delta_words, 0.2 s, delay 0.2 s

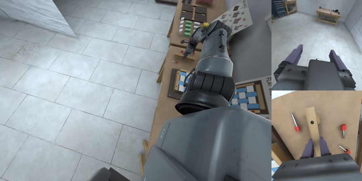R 499 735 664, 0 100 0, 34 0 94, 23. L -558 297 -241, -93 35 14, 16 2 99, 94. Base. Head -62 69. Camera 790, 0 93 36, 100 0 0

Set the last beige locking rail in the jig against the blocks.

R left 3 up 43 near 8 tipaway 0 close 23 L right 0 B500500500
